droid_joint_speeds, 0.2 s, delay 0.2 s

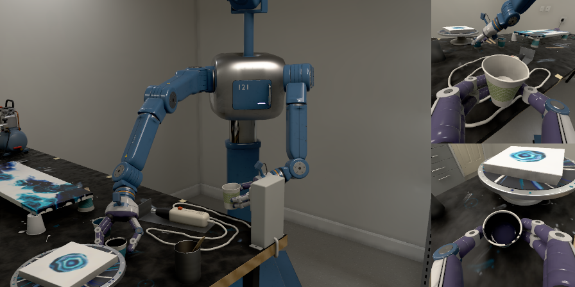R joints 90 23 43 -67 17 145, 802 -463 39, 80 -5 -59, -7 -100 -1, 57, tips 0 -38 146, 12 37 147, -12 36 147. L joints 102 -18 80 111 -64 -68, 575 -120 77, 17 -92 -34, -98 -18 0, 45, tips 0 31 146, 12 -32 146, -12 -30 147. Torso joints 738. Camera 1845 -261 586, -97 6 -25, 7 100 -1

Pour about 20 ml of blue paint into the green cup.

[-0.04, 0.00, -0.06, -0.09, -0.01, 0.11, 0.80, 0.000, 0.006, -0.003, 0.000, -0.008, -0.002, 0.000, 0.004, -0.002, -0.01, 0.00, -0.02, -0.01, 0.01, 0.01, 0.76, 0.000, 0.000, 0.000, 0.000, 0.000, 0.000, 0.000, 0.000, 0.000, 0.000]
